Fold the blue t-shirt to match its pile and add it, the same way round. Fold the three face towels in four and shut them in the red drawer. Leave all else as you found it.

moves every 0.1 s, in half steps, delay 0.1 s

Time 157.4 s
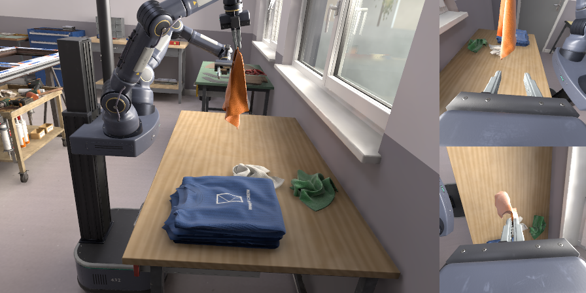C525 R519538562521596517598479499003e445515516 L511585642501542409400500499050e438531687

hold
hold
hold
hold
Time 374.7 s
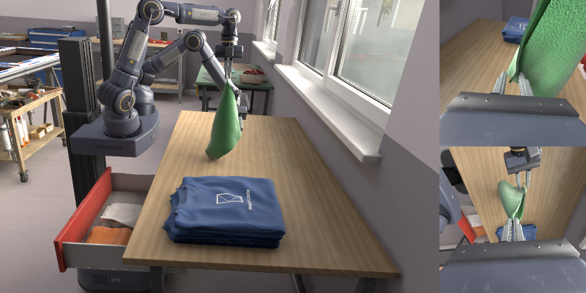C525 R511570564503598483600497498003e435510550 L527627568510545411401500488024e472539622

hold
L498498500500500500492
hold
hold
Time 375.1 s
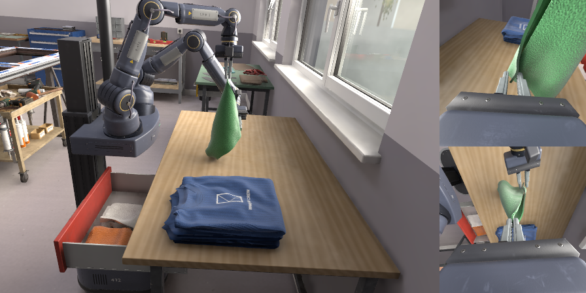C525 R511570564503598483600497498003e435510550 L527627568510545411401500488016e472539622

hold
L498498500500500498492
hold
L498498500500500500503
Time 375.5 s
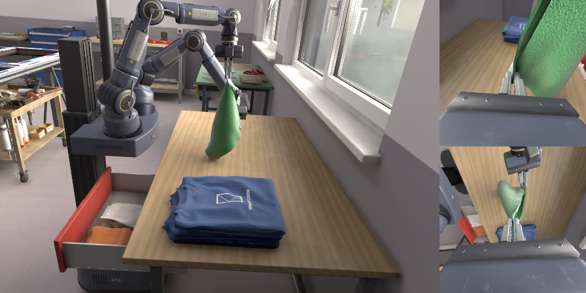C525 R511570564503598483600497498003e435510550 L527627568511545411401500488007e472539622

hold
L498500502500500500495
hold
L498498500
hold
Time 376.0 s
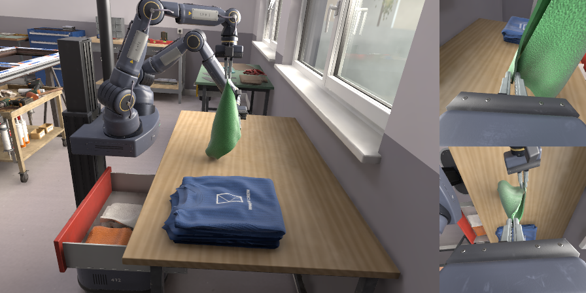C525 R511570564503598483600497498003e435510550 L527627568511545411401500488007e472539622

hold
hold
hold
hold
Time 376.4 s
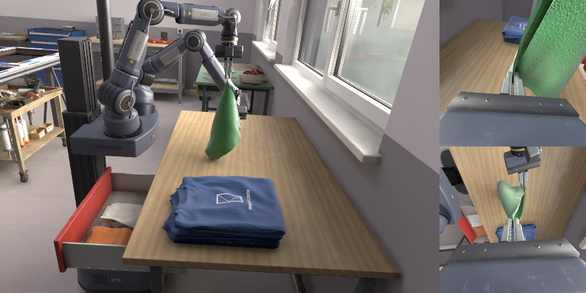C525 R511570564503598483600497498003e435510550 L527627568511545411401500488003e472539622

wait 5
R498498500502492500500 L499498506502500500500
R498498498502486500500 L502498513506502501500
R499500496504478503500 L504498521508502499500
R499500496505472505500 L506496525510504500500
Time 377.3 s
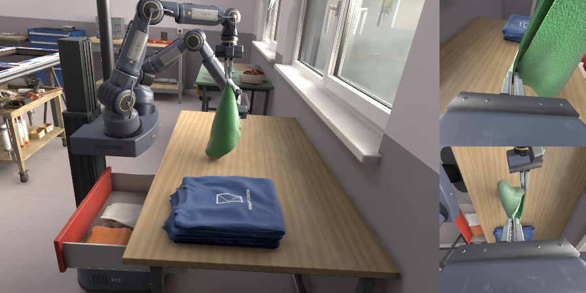C525 R511570564504599484600497505003e434510549 L527627570510548413401500489003e471539622

R497500493505468505500 L507494530510504502500
R497500493506468503500 L503492527510504502500
R497502493506470503500 L501492529510504500500e495494495
R497502493505470505500 L499490528510504500500e495494493
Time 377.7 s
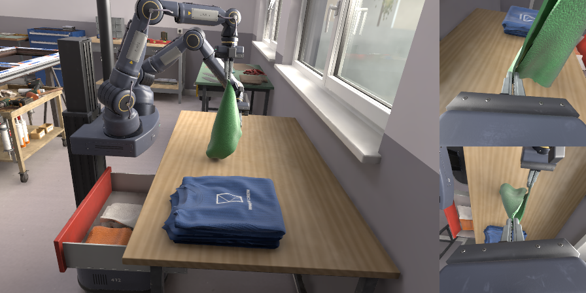C525 R511570563503599489596500528003e435509544 L529626576507554416400500492003e471537623

R495502493505468505500 L499488528510504500500
R495502493507468505500 L497488528510504500500
R495502493505470505500 L493488527510504502500
R495502493505470505500 L491488529510504502500
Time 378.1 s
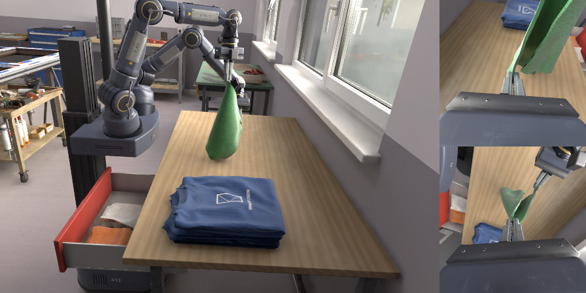C525 R511571561501600494586502550003e435509540 L529624583505560420400500494003e469535622

R495502493506470503500 L489486528512504500500
R495502493508468499500 L487486528514504500500
R493502493511470498500e493498482 L485484528516504501500
R493502493511470498500e493498482 L485482530516502501500
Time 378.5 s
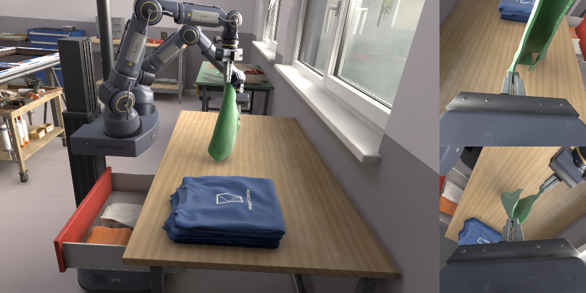C525 R510572559501600501571499571003e435508535 L526621590502569428400500497003e465531622

R491504492509470497500e493498481 L483480529516502501500
R491504492509470497500 L482478531518504499500
R490506490511470498500 L480476531518504499500
R490506490511470498500 L478474531516502501500
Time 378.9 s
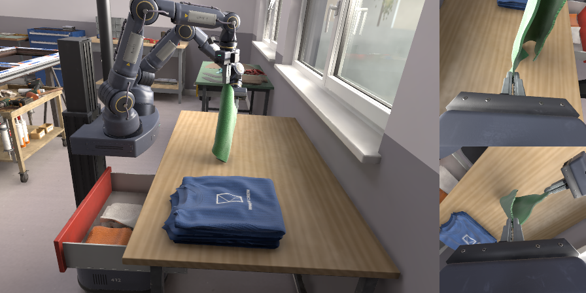C525 R509573558502600508552492585002e433508530 L523616597501578437400501499003e459525621

R489504492511470498500 L478472531516502501500e476480488
R487504494511470498500 L478470531518504501500
R487506494511470496500 L479468529518504501500
R485508491511470496500 L477466528518502501500
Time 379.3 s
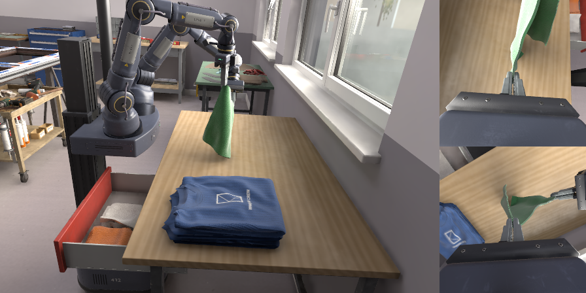C525 R507575556501599515534485593002e431507526 L519611602500584446400500501003e454521619

R485506493511470494500 L475464526518502499500
R483506493512472492500 L472460521520502500500
R481506493514474492500 L466456518522500500500
R481506493514474492500 L462454518522500500500e451478481
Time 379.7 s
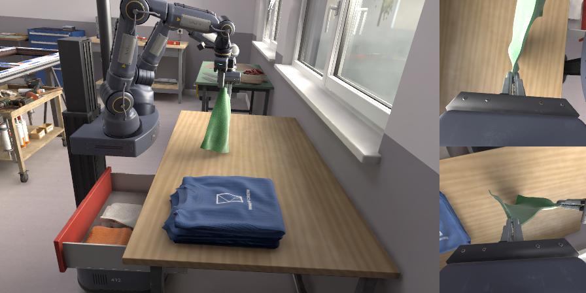C525 R504576555502597524512476596002e428507521 L514603608500591459400500502003e446516618

R483506495512476492500 L463454516518500501500e454482484
R483508495509480494500e492502474 L468460510516500501500
R485508495509482496500e498510457 L470464509514500500500
R485506495509484496500e502516443 L470466507512502500500
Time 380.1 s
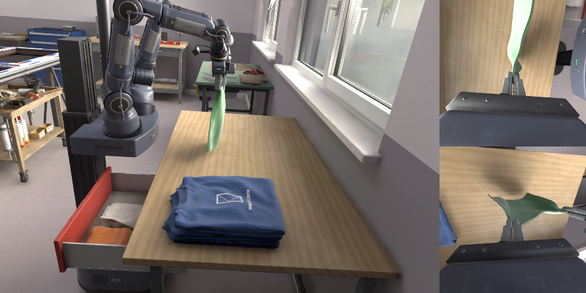C525 R500578553502595532495468595002e425507515 L507593611500596472400501501003e435511615

R485504495507486495500e502520441 L472466507512502500500
R486502498507486495500e506520444 L473468505512500500500
R486502498507486495500e508524445 L473468505510500502500
R486504498507486497500e508528445 L473468505510500502500
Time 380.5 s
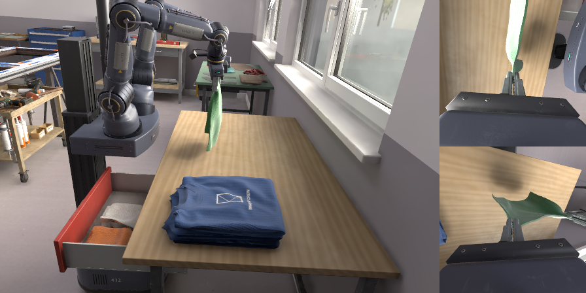C525 R498580552501593537483463591002e425511503 L501586612500598481400500502003e427508614

R486504498507488497500e507530448 L477470506510500500500
R490500498505492497500e504518466 L485480503
Re502508486
hold
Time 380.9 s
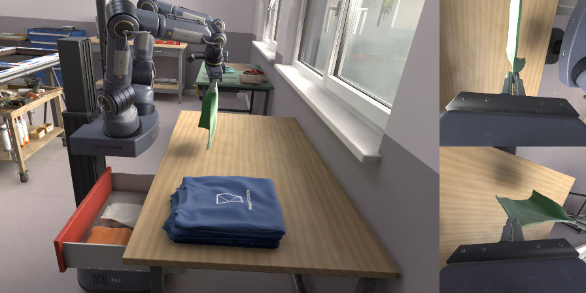C525 R496580551500591541476460589002e426516493 L497581613500599486400500502003e421507614

L498500502
hold
hold
R497498504
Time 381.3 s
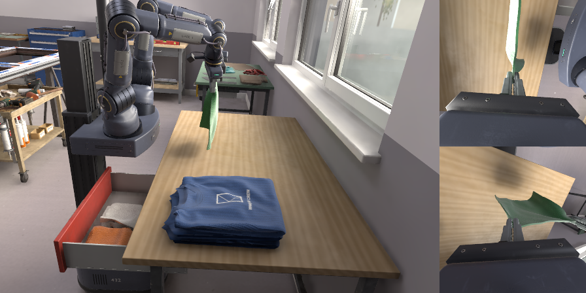C525 R496580551500591541476460589002e426516493 L497581613500599486400500502003e421507614

R497496506
hold
hold
hold
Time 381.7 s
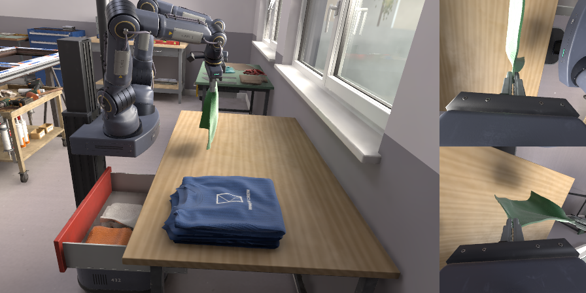C525 R496580552500591541476460589002e426516493 L497581613500599486400500502003e421507614

hold
hold
hold
hold
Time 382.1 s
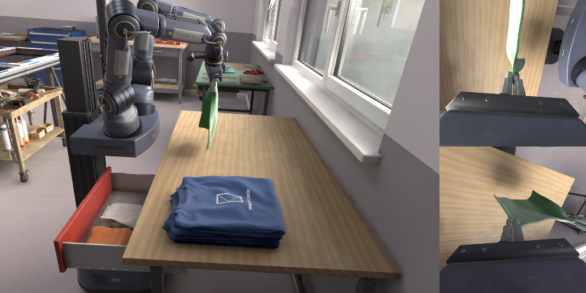C525 R496580552500591541476460589002e426516493 L497581613500599486400500502003e421507614

hold
hold
hold
hold
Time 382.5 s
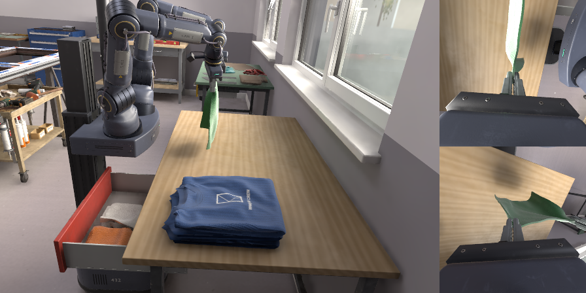C525 R496580552500591541476460589002e426516493 L497581613500599486400500502003e421507614

hold
hold
hold
hold
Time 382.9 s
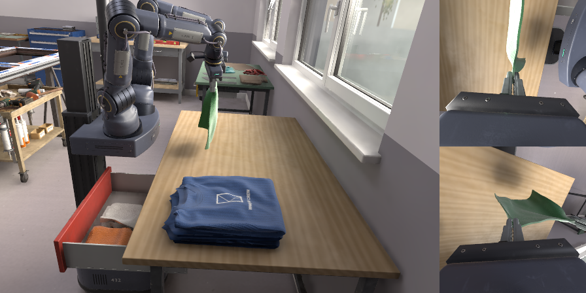C525 R496580552500591541476460589002e426516493 L497581613500599486400500502003e421507614

hold
hold
hold
hold
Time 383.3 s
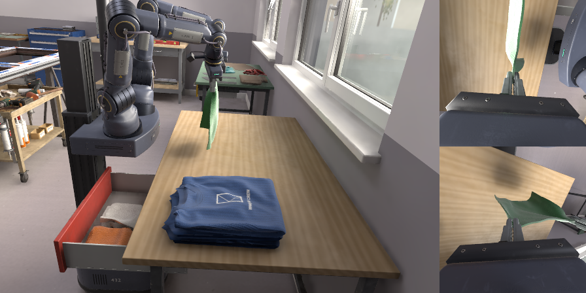C525 R496580552500591541476460589002e426516493 L497581613500599486400500502003e421507614

hold
hold
hold
hold
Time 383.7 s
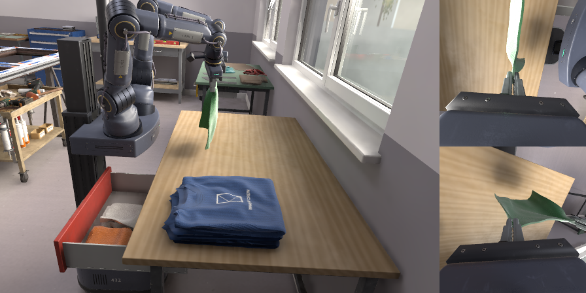C525 R496580552500591541476460589002e426516493 L497581613500599486400500502003e421507614

hold
hold
hold
hold
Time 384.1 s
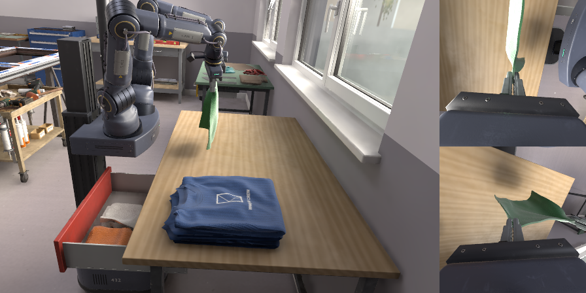C525 R496580552500591541476460589002e426516493 L497581613500599486400500502003e421507614

hold
hold
hold
hold
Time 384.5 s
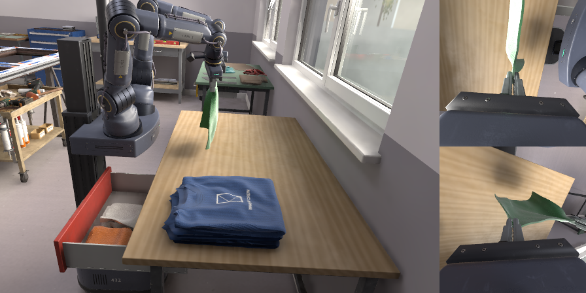C525 R496580552500591541476460589002e426516493 L497581613500599486400500502003e421507614

hold
hold
hold
hold
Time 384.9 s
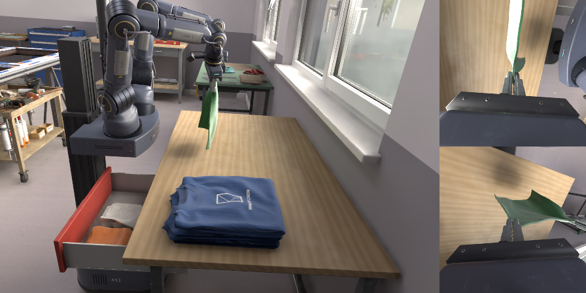C525 R496580552500591541476460589002e426516493 L497581613500599486400500502003e421507614

R498506502500502500500 L498504502
R498514502500504502500 L498512502
R498522502500506502500 L498522502
R498528502500508502500 L498528502
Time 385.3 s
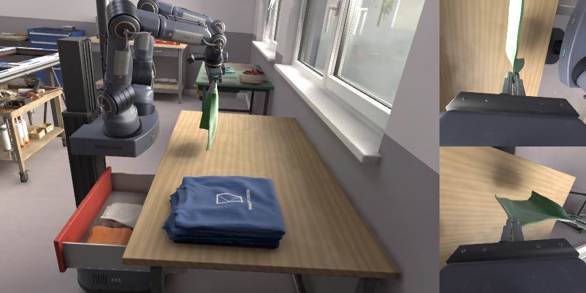C525 R496582552500591541478460589002e426516493 L497583613500599486400500502003e421507614

R498530500499508504500 L497528504
R500530500499508504500 L500528502
R508526501499508504500 L508528501
R516526501501508504500 L516526501502502502500
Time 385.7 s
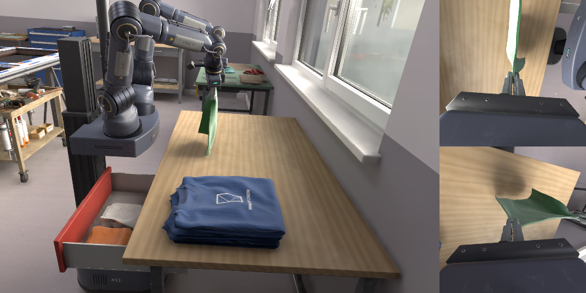C525 R496589552500591541485460590002e428517492 L497590613500599486400500502003e423508613

R526526501501508504500 L526524503
R535524500499508506500 L532524502500500502500e544520481
R538524501499508506500 L536526500
R538526501499510508500 L540528501500500502500
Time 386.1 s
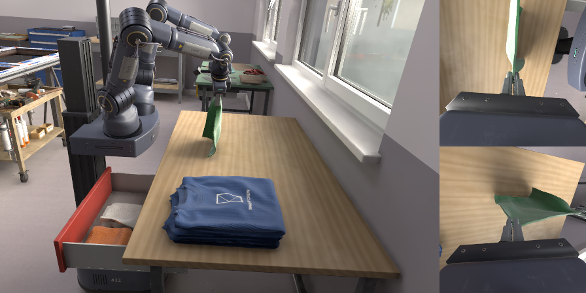C525 R503595552499591541492459591002e436521491 L504596613498599486400498502003e431511610

R540526501501512508500 L542526501499500504500
R542526501501510508500 L542526501499500504500
R542530501499508506500 L540530501499500504500
R538532501499504504500 L538532501499500504500
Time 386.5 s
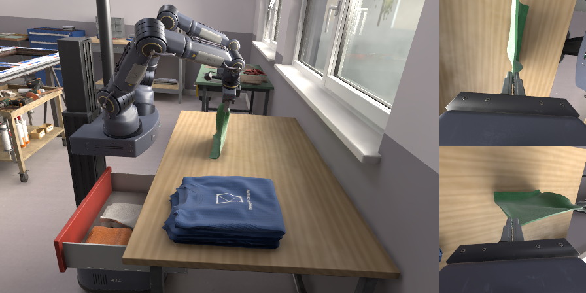C525 R512601552495591541501459591002e446528491 L514602613495599486400495502003e442517608

R534532502501502504500 L536532500e548536490
R535534500499500504500 L534534502500502502500
R535538500499500504500 L532538502499502504500
R532538502 L532538502499500504500
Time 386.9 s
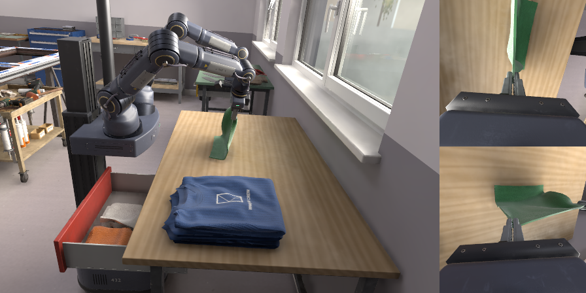C525 R521609551493591541503459591002e456535492 L522610613492599486400492503003e453524607

R532538502500500502500 L532538502
R532536502 L533538500500500502500
R534536502 L535536500500500500500
R536536500 L535538500
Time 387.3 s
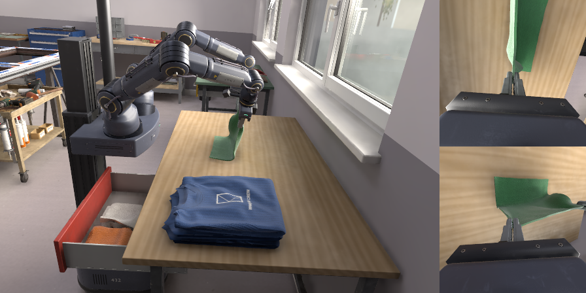C525 R528618552491591541504459591002e464543494 L530619612489598486401490503003e462533607

R533536500500500498500 L532536502500500498500e533542500
R528536501501500496500 L528536501501500496500e529540499
R522536502499502494500 L522536502499500494500e518528499
R514536500500502490500 L514534502500500490500
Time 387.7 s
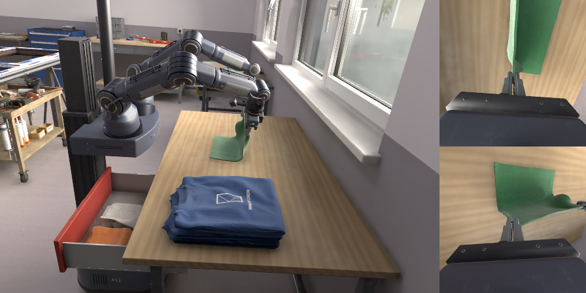C525 R536626551492591541503459591002e470550497 L537627612491599487400491503003e469541607

R504528501499504484500 L504526501499498484500
R496522499496506479500 L496522499500498478500
R478512500492506476500 L478510500500498476500
R461506501490506476500 L461504503500498476500
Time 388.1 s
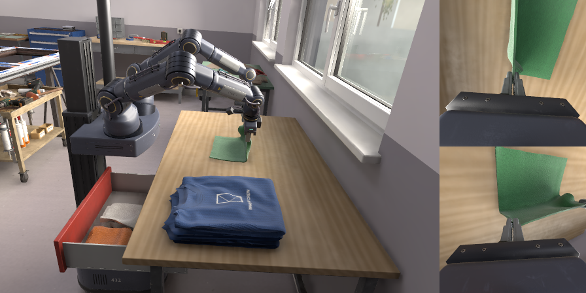C525 R536632551505592539501461592002e469550495 L538633612504599486400505501003e468540606

R455506502492504478500 L455502502500500476500
R457508502493504481500 L457506502500500480500
R461512501493504482500 L461512501499498482500e471472503
R463514502493504484500 L463516502501498484500
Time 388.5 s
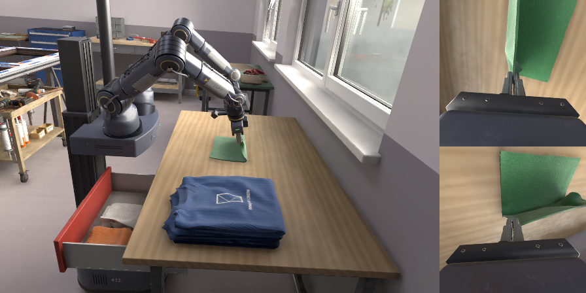C525 R527634551522592533498467594002e461539494 L529635613521597485402521500003e458529606

R463518502493504484500 L463518502501498484500
R465520500495502485500 L465518502499500484500
R471518501496502487500 L471516503500500488500
R480514500496502491500 L479512502499498492500
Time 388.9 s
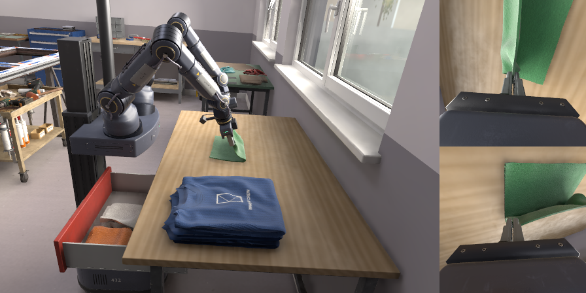C525 R520639552533590528497471596002e457532499 L521639613533593485406533500003e454524610

R488508500 L488508500
L496502501500500498500
hold
hold
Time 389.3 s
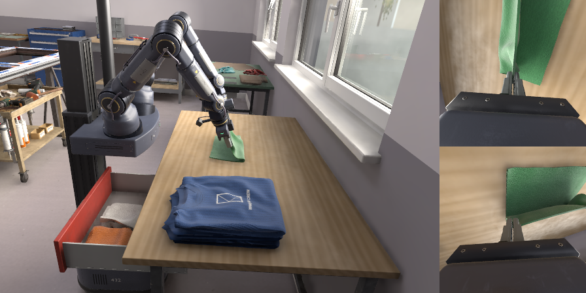C525 R518640552535590526497473596002e457529503 L520640613535593486406535499003e454522614

R498498502
hold
R491502503498502498500 L493504503500500498500
R483508505499502496500 L489510504501502496500
R472516507499504494500 L484516509499502492500
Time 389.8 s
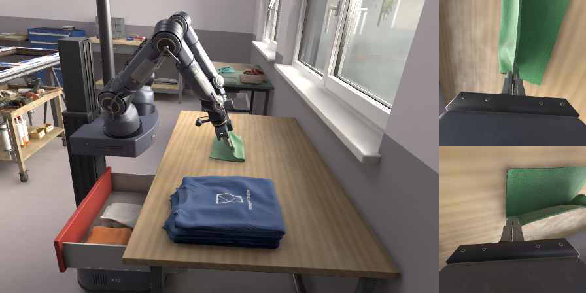C525 R517641552536589526497473596002e457528505 L519641613536592486407536500003e454522615

R466522508499504494500 L482520511499502492500
R466520510497504493500 L481520513501502492500
R466518508497504493500 L480520511501502492500
R468516507497504493500 L482520511501502492500
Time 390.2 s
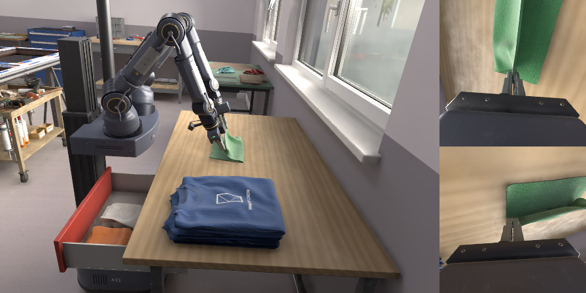C525 R510646554541588524498474597002e458522525 L515646615541590486409541501003e457522630

R471518505497504493500 L484516507502502490500
R473520503497504493500 L487514506499502492500
R473520503499506496500 L487514506499502494500
R471518503499506496500 L485516505501504494500
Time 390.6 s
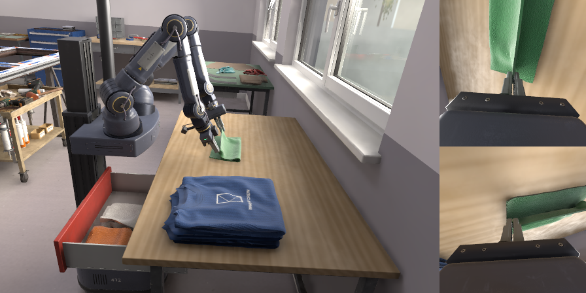C525 R504650555546586522500475597002e458523546 L512650617546588486411546503003e461528651

R473518505 L485516505503504494500
R475518506498504498500 L487516506
R475518502498506498500 L487514504501502496500
R481512503 L489510504501504496500
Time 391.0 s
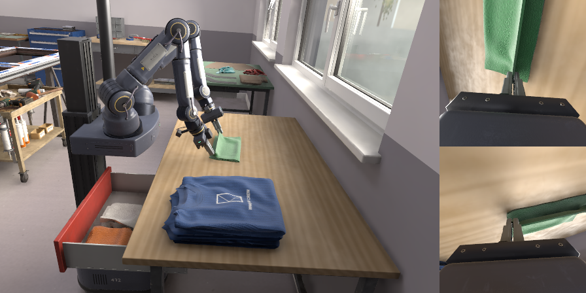C525 R499654557549585520503476597002e458527558 L510654618548587486413549505003e464533658

R487508502500502498500 L493506503501502496500
R492504499
hold
hold
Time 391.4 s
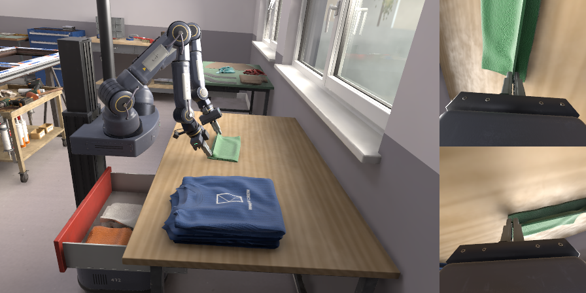C525 R497655557550584519504476597002e459530563 L509655619550586486414551506003e465536661

hold
R492500501500502500500 L492498501
R487502502502504500500 L487498502
R486502501 L487498504
R488500500500500500510 L491498503500500500510
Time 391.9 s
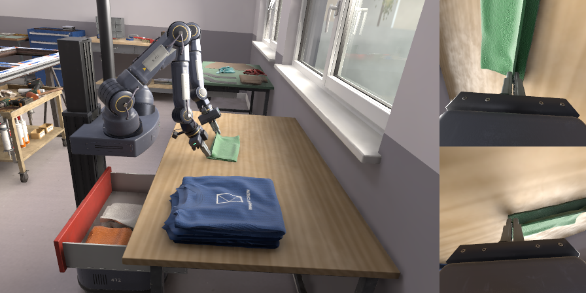C525 R495656557550584519505475597002e459530564 L507655619550586486414551506003e464536662

R492500499500500500500 L494498501500500500509
R492498499500502502522 L492498499500500500523
R490496498 L484496499
R488492500500500500506 L473496501500500500517
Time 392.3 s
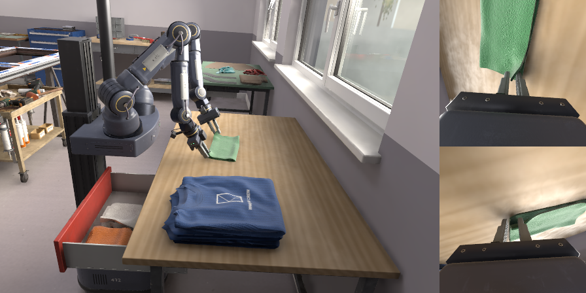C525 R494656557550585519506475597024e458530564 L506655619549586486414551506013e464535662

R482486501 L463496502e493502517
R478482500 L459496503e491502519
R484488499 L473496503e494500511
L490496500
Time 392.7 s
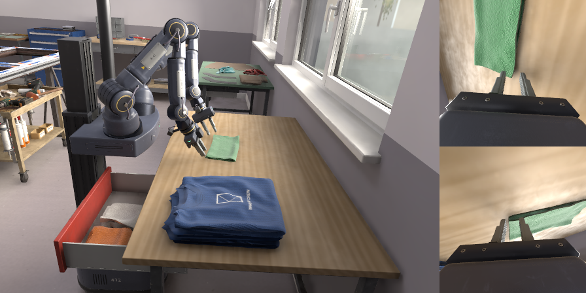C525 R490653558550585519506475597028e455528564 L498654620549586486414551506030e462535666

hold
R498500500
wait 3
R498500498
hold
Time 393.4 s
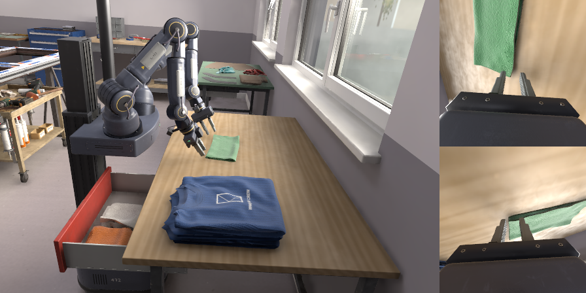C525 R490653558550585519506475597028e455528565 L498654620549586486414551506030e462535666

hold
hold
R498488500499500504500 L493492503499500504500
R495476503497500508503 L489482506499500508503
R493466507494500513500 L484468511498500514500
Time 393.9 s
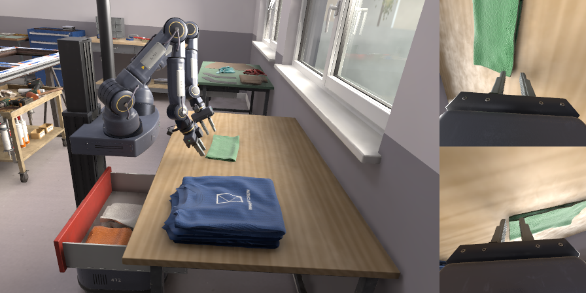C525 R490652558548586518506476597028e452524562 L497653621548587485413549506030e459532665

R490462510491500517505 L480460519495498517505
R494464511491500515500 L484458522493498515500
R496474513494500513500 L488462524493500515500
R502478521494502513500 L493462529493500515500
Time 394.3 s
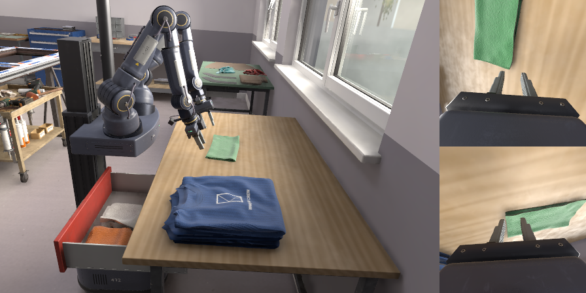C525 R489645560539591514508482598033e445516554 L494646625539591483408540504035e450522660

R511480528492502513500 L498456536494500513500e460458430
R520480538492500511500 L501452549492500513500e463470455
R528482548494500511503 L505452564491500515503
R536482557494502513504 L510450571493500517500
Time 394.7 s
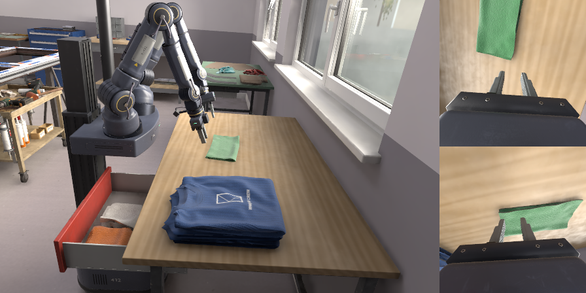C525 R491641566531595508510488599033e444514547 L494637633529593477405531502035e441512647

R542486562492502513500 L511452575493498517500
R540488562492502513505e532526526 L513454573491498515505
R536492561492500513500e531530532 L514458570491500515500
R534496561494500513500e532534534 L515462564491502515500
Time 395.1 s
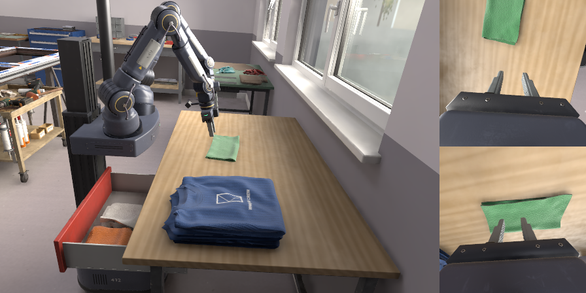C525 R500638578522598502513495599038e450518549 L497626648519594472402520500040e438511647

R530500558494500511500e534536537 L514466559494502511500
R528504558494500509500 L514468555494502509500
R526508559494502509500 L515470553493502507500
R526512558492502509503 L517472552493500507500
